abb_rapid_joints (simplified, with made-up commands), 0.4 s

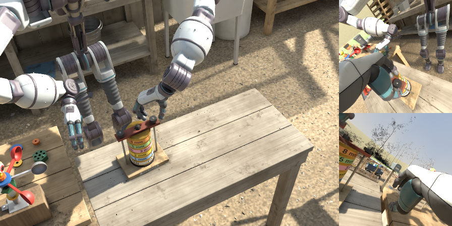R joints 99 46 -147 136 -13 -110 138, 501 -270 932, 56 -23 -80, 74 -30 61, 50, tips 21 23 153, 33 93 155, 9 93 154. L joints 106 30 -109 88 132 -67 -88, 629 23 1029, 1 2 -100, 65 76 2, 46, tips 21 -25 153, 33 -91 154, 9 -92 154. Torso joints 547. Base. Camera 1568 -449 2088, -61 36 -71, 55 83 -5
T_ROB_R: MoveAbsJ [99.1,46.1,-146.9,135.8,-13.2,-110.3,137.6], v10, fine, tool0;
T_ROB_R: g_MoveTo 49.7;
T_ROB_R: Set_thumb [21.0,23.2,152.9];
T_ROB_R: Set_index [33.4,93.3,155.0];
T_ROB_R: Set_middle [8.8,93.4,154.4];
T_ROB_L: MoveAbsJ [105.9,30.4,-109.2,87.8,131.9,-67.3,-87.5], v10, fine, tool0;
T_ROB_L: g_MoveTo 46.2;
T_ROB_L: Set_thumb [21.1,-24.9,153.2];
T_ROB_L: Set_index [33.3,-91.4,154.3];
T_ROB_L: Set_middle [9.3,-91.6,154.1];
Set_torso [547.3];
Set_base [0.0,0.0,0.0];

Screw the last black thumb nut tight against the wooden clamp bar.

T_ROB_R: MoveAbsJ [99.3,46.2,-146.9,135.8,-13.2,-110.3,137.6], v10, fine, tool0;
T_ROB_R: g_MoveTo 50.0;
T_ROB_R: Set_thumb [21.1,22.8,153.7];
T_ROB_R: Set_middle [8.8,93.8,154.6];
T_ROB_L: MoveAbsJ [114.7,37.2,-120.5,102.2,123.1,-34.6,-44.9], v150, fine, tool0;
T_ROB_L: Set_thumb [21.5,-24.9,153.5];
T_ROB_L: Set_index [33.3,-91.7,153.8];
T_ROB_L: Set_middle [9.3,-91.7,154.1];
Set_base [-0.1,-0.2,0.0];
